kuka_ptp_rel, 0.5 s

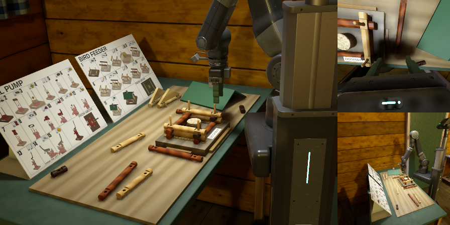R joints -55 31 120 1 28 -23, 291 216 113, 0 1 -100, 97 -23 0, 66. Torso joints 443. Base. Camera -1163 256 669, 92 10 -39, 8 -100 -6

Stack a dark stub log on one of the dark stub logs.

PTP_REL {A1 19.44, A2 5.32, A3 -2.83, A4 0.02, A5 -2.55, A6 -32.74}
